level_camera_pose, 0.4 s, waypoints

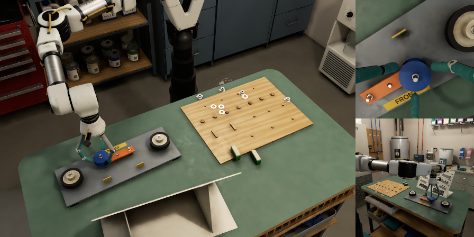R -303 997 752, -1 100 -1, -85 -1 53, 62, tips 0 -37 199, 33 19 199, -32 19 199. Base. Camera 1066, -2 73 68, 100 2 0
R424749438499600499415499553062t500500500i500500500m500500500 B500500500

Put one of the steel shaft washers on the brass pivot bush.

R425744438499600500415499553063i500501500m499500500 B500499500
